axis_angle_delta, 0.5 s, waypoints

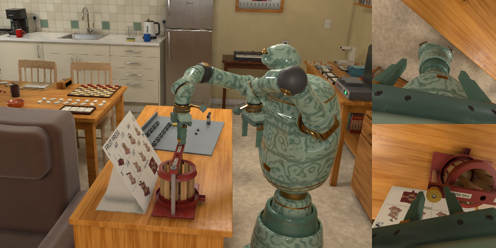R 558 -15 220, 1 -1 -100, 3 100 -1, 41. L 288 73 226, 0 0 -100, 0 -100 0, 110. Base. Camera 1010 1388 832, -30 -89 -35, -95 31 2

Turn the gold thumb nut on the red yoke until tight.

right position: 0.1 0.0 0.0; rotation: 0.02 -0.01 -1.00 30.6; gripper: 0.1
left position: 0.0 0.0 0.0
